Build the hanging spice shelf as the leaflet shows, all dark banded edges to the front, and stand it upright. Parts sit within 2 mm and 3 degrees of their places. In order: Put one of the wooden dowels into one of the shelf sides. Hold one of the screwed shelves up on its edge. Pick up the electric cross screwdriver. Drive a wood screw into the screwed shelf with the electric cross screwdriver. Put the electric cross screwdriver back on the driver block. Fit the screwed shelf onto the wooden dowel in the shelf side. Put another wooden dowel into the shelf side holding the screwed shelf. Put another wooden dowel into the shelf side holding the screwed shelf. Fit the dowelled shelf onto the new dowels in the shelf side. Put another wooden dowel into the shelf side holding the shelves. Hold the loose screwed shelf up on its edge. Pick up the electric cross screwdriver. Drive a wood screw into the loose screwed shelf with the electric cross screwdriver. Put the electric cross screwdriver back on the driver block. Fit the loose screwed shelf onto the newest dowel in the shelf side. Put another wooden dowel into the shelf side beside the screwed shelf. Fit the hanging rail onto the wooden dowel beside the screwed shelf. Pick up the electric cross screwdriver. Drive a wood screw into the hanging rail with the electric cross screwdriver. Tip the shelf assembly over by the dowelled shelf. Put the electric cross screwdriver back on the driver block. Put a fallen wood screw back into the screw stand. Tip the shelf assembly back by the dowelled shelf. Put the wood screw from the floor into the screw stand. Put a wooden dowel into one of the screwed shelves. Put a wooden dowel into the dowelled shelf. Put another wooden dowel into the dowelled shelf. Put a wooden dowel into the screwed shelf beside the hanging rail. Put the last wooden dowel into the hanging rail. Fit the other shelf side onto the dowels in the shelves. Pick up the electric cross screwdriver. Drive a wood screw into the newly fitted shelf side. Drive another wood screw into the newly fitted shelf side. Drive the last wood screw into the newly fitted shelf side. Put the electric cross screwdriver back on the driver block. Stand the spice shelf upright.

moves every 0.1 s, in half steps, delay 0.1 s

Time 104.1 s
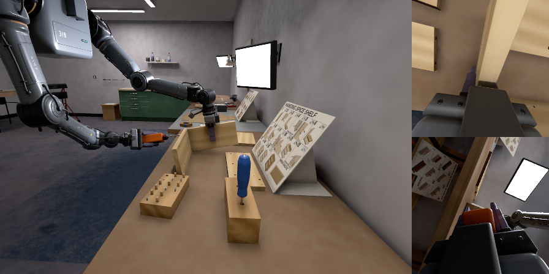C517 R438581500587513547484416551046e372530407 L509578494517598500497501400022e416508520

hold
hold
hold
R531492499
R533492500
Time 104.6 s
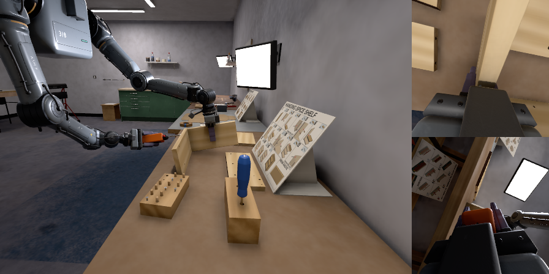C517 R438581500587513547484416552046e372530407 L510578494517598500497500400022e416508520

hold
R533490500
hold
hold
hold
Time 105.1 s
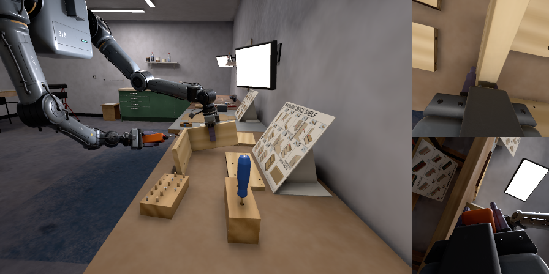C517 R438580500587513547484416552046e372530406 L510578494517598500497500400022e416507520

hold
hold
hold
R531492499
hold
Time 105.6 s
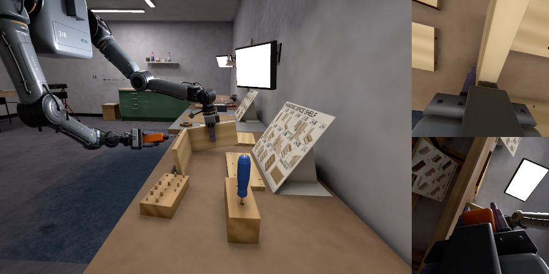C517 R438580500587513547484416552046e372530407 L510578494517598500497500400022e416508520

hold
hold
hold
hold
hold
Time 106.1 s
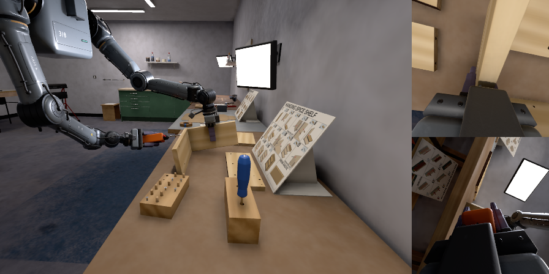C517 R438580500587513547484416552046e372530406 L510578494517598500497500400022e416507520

hold
hold
hold
hold
hold
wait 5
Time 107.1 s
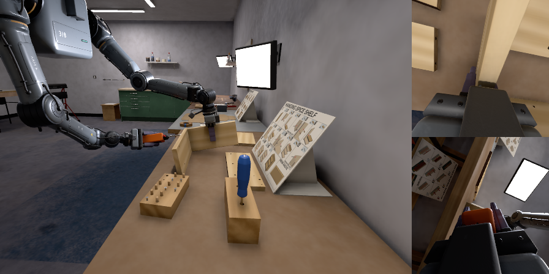C517 R438580500587513547484416552046e372530406 L510578494517598500497500400022e416507520

R522494499
R513494500
R506496501
R496498500
R474504499
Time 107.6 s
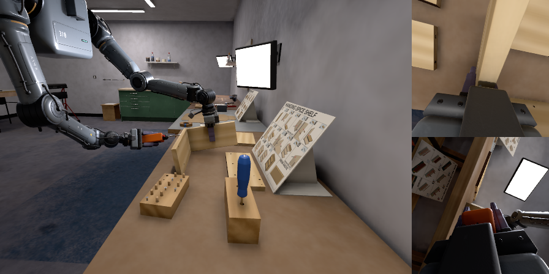C517 R437580500587512547484415551046e371530407 L508578494516599500498500400022e415508520

R452504495503500504500
R453496478510506511500
R473482459518512517500
R493472448523516522500
R505470447524516524500
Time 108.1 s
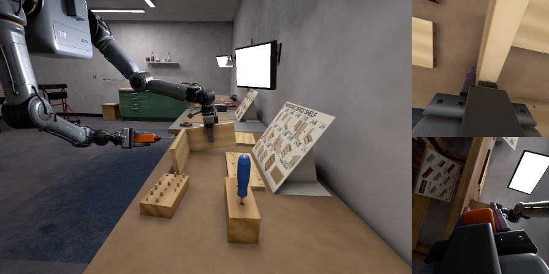C517 R429578492589518542499408540046e365531398 L507579494515599500497500400022e415508520

R507470448522516524500e499496446
R507470448522516524500
R507468448523516522500
R507470448523516522500
R504470449522516524500
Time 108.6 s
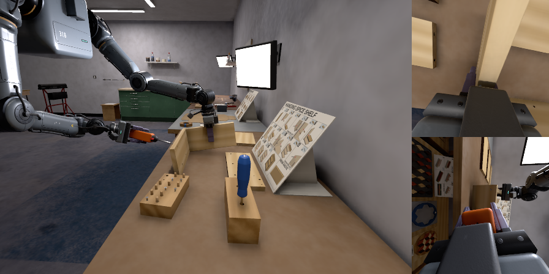C517 R431570478589530534526405517046e363529384 L507579494515599500497500400022e415508520

R504470449522516524500
R504470449523516522500
R504470449523516522500
R506470450524516524500e500482453
R506470450524516524500e504480453
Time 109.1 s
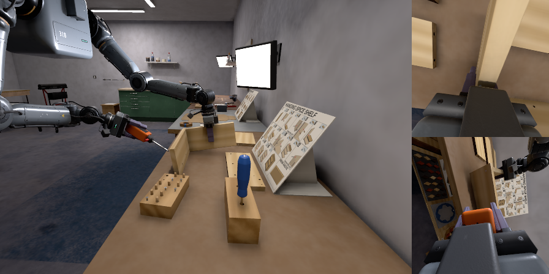C517 R432562463585544529548413491046e360525371 L507579494515599500497500400022e415508520

R509470449522516524500
R509472449522516524500
R517470446521518521500
R526470444522518519500
R535470444522520519500
